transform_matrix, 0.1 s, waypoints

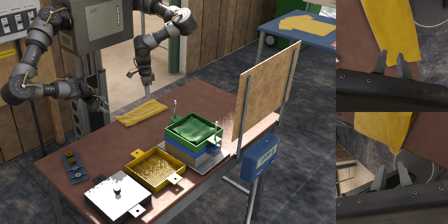R 247 -128 74, -1 63 -77, 50 -66 -55, 27. L 327 89 98, 13 0 -99, -83 55 -11, 24. Base. Camera 1528 -982 1049, -58 60 -55, 71 70 1
right matrix: 0.864 0.503 -0.012 0.247 0.396 -0.664 0.634 -0.128 0.311 -0.553 -0.773 0.074; gripper: 0.027
left matrix: -0.541 -0.830 0.133 0.327 -0.838 0.546 0.004 0.089 -0.076 -0.110 -0.991 0.098; gripper: 0.024
base: 0.000 0.000 0.000

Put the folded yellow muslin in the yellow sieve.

right matrix: 0.920 0.392 -0.006 0.245 0.279 -0.644 0.713 -0.131 0.276 -0.657 -0.701 0.070
left matrix: -0.620 -0.776 0.116 0.335 -0.781 0.624 0.001 0.075 -0.073 -0.090 -0.993 0.098; gripper: 0.027
